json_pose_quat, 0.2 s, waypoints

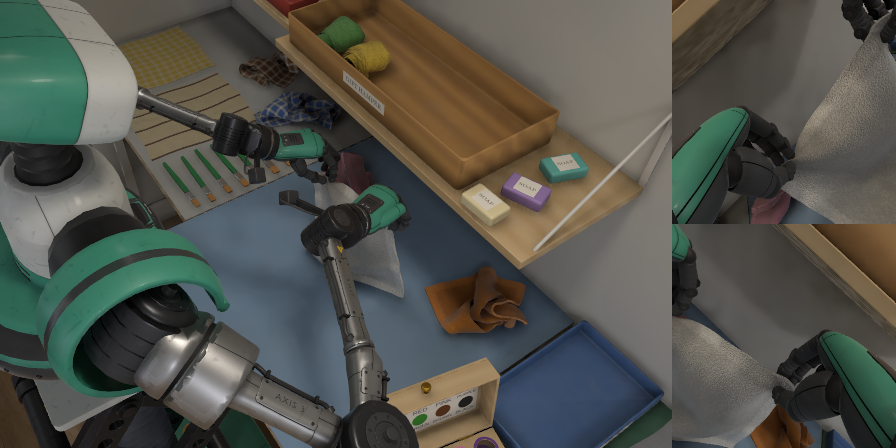R 481 -66 234, 37 12 -92, 88 27 39, 0, tips 15 42 123, 21 57 125, 4 56 125, -13 52 121, -28 54 109. L 481 115 196, 36 -12 -92, -88 28 -38, 1, tips 16 -43 122, 21 -59 125, 4 -58 124, -12 -54 122, -27 -56 109. Base. Camera -26 -653 1092, 38 55 -75, 83 -56 1
{"right": {"position": [0.481, -0.066, 0.234], "rotation": [0.116, 0.581, 0.790, 0.159], "gripper": 0.000, "thumb": [0.015, 0.042, 0.123], "index": [0.021, 0.057, 0.125], "middle": [0.004, 0.056, 0.125], "ring": [-0.013, 0.052, 0.121], "little": [-0.028, 0.054, 0.109]}, "left": {"position": [0.481, 0.115, 0.196], "rotation": [0.114, -0.577, 0.793, -0.158], "gripper": 0.001, "thumb": [0.016, -0.043, 0.122], "index": [0.021, -0.059, 0.125], "middle": [0.004, -0.058, 0.124], "ring": [-0.012, -0.054, 0.122], "little": [-0.027, -0.056, 0.109]}, "base": [0.000, 0.000, 0.000]}

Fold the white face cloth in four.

{"right": {"position": [0.471, -0.066, 0.217], "rotation": [0.122, 0.580, 0.789, 0.164], "thumb": [0.017, 0.054, 0.118], "index": [0.020, 0.048, 0.122], "middle": [0.004, 0.053, 0.123], "little": [-0.028, 0.053, 0.109]}, "left": {"position": [0.471, 0.115, 0.180], "rotation": [0.121, -0.576, 0.791, -0.165], "gripper": 0.000, "thumb": [0.017, -0.053, 0.118], "index": [0.021, -0.050, 0.122], "middle": [0.004, -0.055, 0.123], "little": [-0.027, -0.057, 0.109]}}
